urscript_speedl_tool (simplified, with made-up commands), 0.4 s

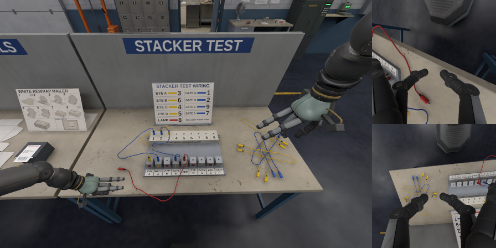R 346 355 308, 0 100 0, -100 0 0, 23, tips 0 -21 145, 23 103 129, 0 19 146, -23 103 129. L -391 760 275, 49 87 9, -85 50 -17, 24, tips 0 22 145, 23 -102 129, 0 -20 146, -23 -99 132. Base. Head 0 45. Camera 792, 0 71 70, 100 0 0

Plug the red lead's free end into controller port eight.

right: speedl(in_tool([0.000, 0.000, 0.000, 0.00, 0.00, 0.00]), a=5)
right: rq_move(209)
right: set_thumb([0.000, 0.000, 0.000])
right: set_index([0.000, 0.000, 0.000])
right: set_middle([0.000, 0.000, 0.000])
right: set_ring([0.000, 0.000, 0.000])
left: speedl(in_tool([-0.001, -0.017, -0.046, 0.00, 0.00, 0.00]), a=5)
left: rq_move(208)
left: set_thumb([0.000, 0.000, 0.000])
left: set_index([0.000, 0.000, 0.000])
left: set_middle([0.000, 0.000, 0.000])
left: set_ring([0.000, 0.004, 0.004])
set_base([0.000, 0.000, 0.000])
set_head([0.00, 0.00])
